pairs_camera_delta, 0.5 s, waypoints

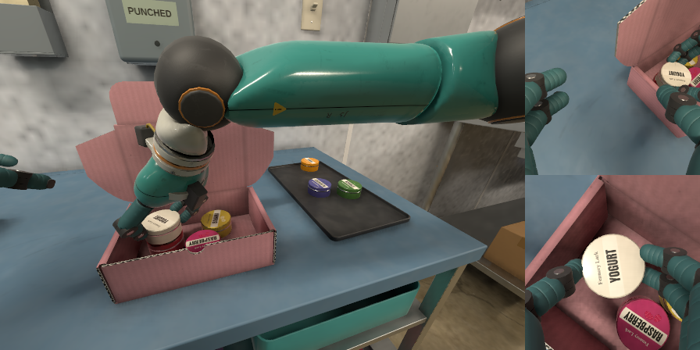R -157 72 321, -46 62 63, 57 -34 75, 47, tips 0 -32 145, 12 31 146, -12 32 147. L -302 -1 249, 33 20 92, 92 17 -36, 79, tips 0 49 145, 12 -48 147, -12 -48 147. Base. Head -17 25. Camera 263, 0 -91 -42

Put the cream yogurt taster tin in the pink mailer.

R: position x=+0 y=+5 z=+3 rotation rx=+0.1 ry=+0.0 rz=+0.1 grip=-14 thumb thumb_x=+0 thumb_y=+10 thumb_z=-2 index index_x=+0 index_y=-7 index_z=-1 middle middle_x=+0 middle_y=-9 middle_z=-2 | L: position x=+0 y=+0 z=+0 thumb thumb_x=+0 thumb_y=+0 thumb_z=+0 index index_x=+0 index_y=+0 index_z=+0 middle middle_x=+0 middle_y=+0 middle_z=+0 | base forward=+0 left=+0 turn_left=+0.0
